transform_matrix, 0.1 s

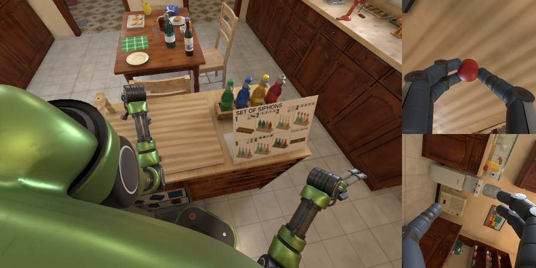R 513 -438 150, 64 -73 -24, 42 7 91, 80, tips 0 -49 145, 12 47 146, -12 48 146. L 396 522 117, -2 -10 -99, 15 98 -10, 20, tips 0 19 144, 12 -19 146, -12 -17 146. Base. Camera 95 32 786, 47 24 -85, 45 -89 0
right matrix: 0.645 0.418 0.640 0.513 0.679 0.071 -0.731 -0.438 -0.352 0.905 -0.238 0.150; gripper: 0.080; thumb: 0.000 -0.049 0.145; index: 0.012 0.047 0.146; middle: -0.012 0.048 0.146
left matrix: -0.988 0.152 -0.022 0.396 0.154 0.983 -0.098 0.522 0.007 -0.100 -0.995 0.117; gripper: 0.020; thumb: 0.000 0.019 0.144; index: 0.012 -0.019 0.146; middle: -0.012 -0.017 0.146
base: 0.000 0.000 0.000

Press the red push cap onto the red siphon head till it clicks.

right matrix: 0.645 0.418 0.640 0.513 0.679 0.072 -0.731 -0.438 -0.352 0.906 -0.237 0.150; thumb: 0.000 -0.050 0.145; index: 0.012 0.048 0.146; middle: -0.012 0.049 0.146
left matrix: -0.969 0.246 -0.029 0.455 0.247 0.963 -0.104 0.485 0.002 -0.108 -0.994 0.146; gripper: 0.005; thumb: 0.000 -0.002 0.135; index: 0.012 0.000 0.138; middle: -0.012 0.001 0.139
